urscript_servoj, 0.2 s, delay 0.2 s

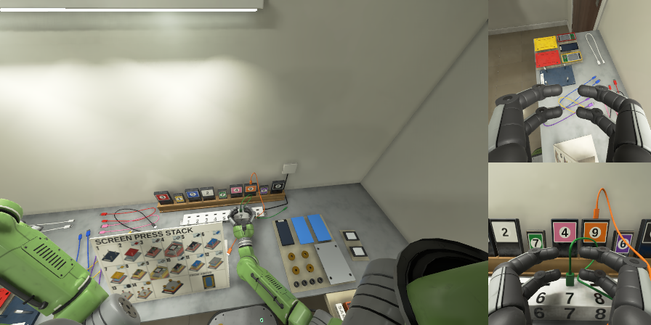R joints -35 -14 8 76 46 51 22, 536 -60 84, 100 -2 8, -2 -100 3, 27, tips 19 -22 130, 18 21 131, -18 21 130, -18 -21 131. L joints 45 -17 71 85 114 129 -117, 358 592 328, 16 62 -77, 97 -26 0, 20, tips 18 18 131, 18 -18 130, -18 -18 130, -18 18 130. Torso joints 804. Base. Camera 114 -11 805, 71 -11 -69, -15 -99 0
servoj([-0.6093, -0.2494, 0.1382, 1.3240, 0.7947, 0.8840, 0.3765]) # right
rq_move(201) # right
set_thumb([0.019, -0.022, 0.130]) # right
set_index([0.018, 0.021, 0.131]) # right
set_middle([-0.018, 0.021, 0.130]) # right
set_ring([-0.018, -0.021, 0.131]) # right
servoj([0.7896, -0.2914, 1.2443, 1.4892, 1.9895, 2.2589, -2.0499]) # left
rq_move(215) # left
set_thumb([0.018, 0.018, 0.131]) # left
set_index([0.018, -0.018, 0.130]) # left
set_middle([-0.018, -0.018, 0.130]) # left
set_ring([-0.018, 0.018, 0.130]) # left
set_torso([0.804])
set_base([0.000, 0.000, 0.0000])

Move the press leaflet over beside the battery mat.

servoj([-0.6619, -0.4268, 0.1953, 1.4895, 0.9173, 1.1199, 0.1335]) # right
rq_move(155) # right
set_thumb([0.019, -0.033, 0.131]) # right
set_index([0.018, 0.033, 0.132]) # right
set_middle([-0.018, 0.033, 0.132]) # right
set_ring([-0.018, -0.033, 0.132]) # right
servoj([0.7891, -0.2900, 1.2433, 1.4878, 1.9896, 2.2582, -2.0488]) # left
set_index([0.018, -0.018, 0.131]) # left
set_middle([-0.018, -0.018, 0.131]) # left
set_ring([-0.018, 0.018, 0.131]) # left
set_base([0.000, 0.000, 0.0001])
